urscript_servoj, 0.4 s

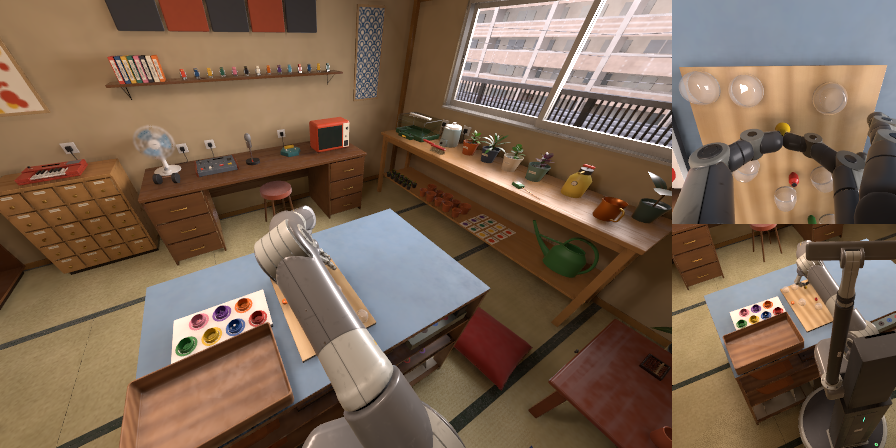R joints -27 61 -36 73 19 68 47, 730 79 61, 0 0 -100, 17 -99 0, 0, tips 0 -13 158, 30 112 167, 0 8 161, -30 112 167. Torso joints 791. Base. Camera 24 134 854, 77 -20 -61, -25 -97 0
servoj([-0.4791, 1.0576, -0.6325, 1.2732, 0.3285, 1.1905, 0.8225])
rq_move(255)
set_thumb([0.000, -0.013, 0.158])
set_index([0.030, 0.112, 0.167])
set_middle([0.000, 0.008, 0.161])
set_ring([-0.030, 0.112, 0.167])
set_torso([0.791])
set_base([0.000, 0.000, 0.0000])

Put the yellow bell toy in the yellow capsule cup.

servoj([-0.6485, 0.9838, -0.6725, 1.3805, 0.3379, 1.1836, 0.9130])
set_thumb([0.000, -0.011, 0.157])
set_index([0.030, 0.106, 0.171])
set_middle([0.000, 0.003, 0.158])
set_ring([-0.030, 0.106, 0.171])
